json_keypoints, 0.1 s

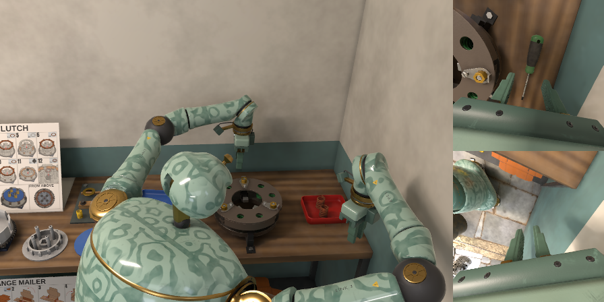R 503 -270 202, 1 -1 -100, 98 -18 1, 19. L 655 242 122, -4 3 -100, 75 66 -1, 51. Base. Camera -339 -538 991, 64 54 -55, 65 -76 2
{"right": {"points": [502.1, -269.2, 321.7, 484.0, -266.4, 201.6, 522.1, -273.5, 201.9]}, "left": {"points": [659.3, 238.5, 241.9, 681.4, 266.1, 121.8, 627.8, 218.8, 122.3]}, "base": [0.0, 0.0, 0.000]}

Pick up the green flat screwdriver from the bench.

{"right": {"points": [501.8, -268.9, 322.2, 483.6, -266.0, 202.0, 521.8, -273.1, 202.4]}, "left": {"points": [664.1, 240.7, 229.2, 687.6, 268.4, 109.3, 634.0, 221.2, 109.2]}, "base": [0.0, 0.1, 0.000]}
